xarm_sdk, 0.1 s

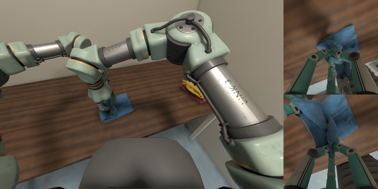R 402 170 916, 15 1 -99, -59 -80 -10, 2, tips 0 -6 147, 8 5 144, -8 8 148. L 526 231 915, -5 -14 -99, 44 -89 11, 3, tips 0 13 144, 7 -1 147, -8 -1 146. Base. Head 0 45. Camera 107 2 1286, 70 0 -71, 0 -100 0
right.set_servo_cartesian([402.4, 170.3, 915.5, -174.5, -6.6, -37.1])
right.set_gripper_position(11)
right.move_thumb(0.0, -6.1, 147.5)
right.move_index(8.2, 5.5, 144.0)
right.move_middle(-7.7, 7.6, 147.6)
left.set_servo_cartesian([526.3, 231.0, 915.1, 173.8, 6.0, 25.7])
left.set_gripper_position(16)
left.move_thumb(0.0, 13.1, 144.4)
left.move_index(7.2, -0.9, 146.6)
left.move_middle(-7.6, -0.8, 146.1)
base.move(0.0, 0.0, 0.0)
head.move(-0.1, 45.0)

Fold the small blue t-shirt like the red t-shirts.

right.set_servo_cartesian([389.0, 197.1, 928.0, -171.5, -1.2, -37.3])
right.set_gripper_position(259)
right.move_thumb(0.0, 27.4, 121.2)
right.move_index(-23.7, -13.8, 114.4)
right.move_middle(29.9, -17.0, 108.8)
left.set_servo_cartesian([512.0, 260.4, 927.5, 180.1, 5.8, 26.3])
left.set_gripper_position(240)
left.move_thumb(0.0, -13.3, 126.7)
left.move_index(-31.7, 17.8, 108.8)
left.move_middle(29.8, 17.7, 109.5)
